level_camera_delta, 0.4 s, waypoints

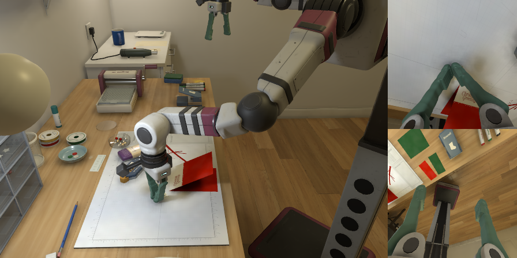R 94 262 1182, 0 100 0, 69 0 72, 100. L -102 566 605, 0 100 0, -62 -1 79, 0. Camera 585, 0 51 86, 100 0 0

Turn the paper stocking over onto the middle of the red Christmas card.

R499500499500500500500 L510503484499516500501
